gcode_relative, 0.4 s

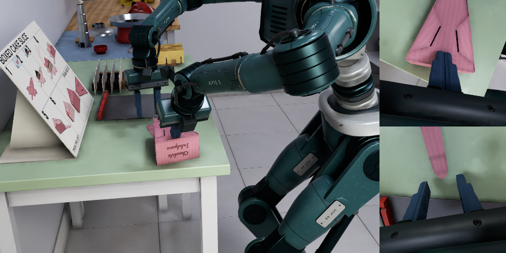R 464 -54 43, 1 0 -100, 93 36 1, 41. L 379 169 77, 23 -59 -78, -93 -36 0, 0. Base. Camera 321 1264 555, 2 -92 -39, -100 -1 -4

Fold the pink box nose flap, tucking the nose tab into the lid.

T1 G91 G1 X-2.6 Y3.7 Z-30.7 A0.0 B0.0 C0.0 S36.2
T2 G91 G1 X0.0 Y0.0 Z0.0 A0.0 B0.0 C0.0 S4.6
